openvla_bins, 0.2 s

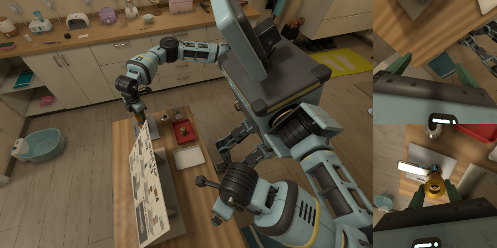R -240 -41 880, 4 59 81, 76 51 -41, 49. L 121 255 537, 3 60 80, 57 -67 48, 110. Base. Camera 825, -3 -60 -80

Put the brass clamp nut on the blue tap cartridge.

128 131 131 133 131 126 87 128 128 128 128 128 128 255 128 128 128
